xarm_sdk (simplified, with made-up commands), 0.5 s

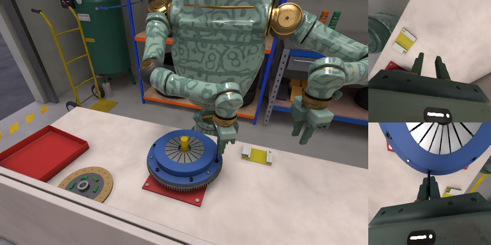R 396 113 132, 0 -1 -100, -90 -44 0, 6. L 340 349 210, 0 1 -100, 87 49 0, 30. Base. Camera 925 170 642, -75 -27 -60, -33 94 -1
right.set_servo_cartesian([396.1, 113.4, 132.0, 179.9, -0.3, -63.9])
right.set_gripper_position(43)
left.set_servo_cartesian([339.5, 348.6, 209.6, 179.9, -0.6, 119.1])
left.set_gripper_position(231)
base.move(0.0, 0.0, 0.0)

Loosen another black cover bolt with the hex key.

right.set_servo_cartesian([382.6, 100.5, 166.9, 179.8, -0.2, -74.2])
right.set_gripper_position(0)
left.set_servo_cartesian([339.8, 348.8, 209.6, 179.9, -0.6, 119.1])
base.move(-0.1, -0.1, 0.0)
